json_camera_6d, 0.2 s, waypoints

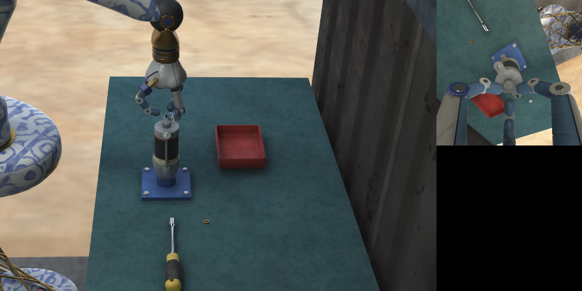R -121 -71 1684, -4 82 57, -56 -49 67, 26, tips 0 -21 132, 18 11 132, -18 11 133. Base. Camera 1113, 4 -82 -57
{"arm": {"position": [-0.121, -0.071, 1.684], "rotation": [-0.825, 0.296, -0.481, -0.564, -0.489, 0.665], "gripper": 0.026, "thumb": [0.000, -0.021, 0.132], "index": [0.018, 0.011, 0.132], "middle": [-0.018, 0.011, 0.133]}, "base": [0.000, 0.000, 0.000]}

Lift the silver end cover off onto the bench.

{"arm": {"position": [-0.120, -0.067, 1.688], "rotation": [-0.826, 0.295, -0.481, -0.563, -0.489, 0.667], "gripper": 0.026, "thumb": [0.000, -0.021, 0.132], "index": [0.018, 0.011, 0.132], "middle": [-0.018, 0.011, 0.132]}, "base": [0.000, 0.000, 0.000]}
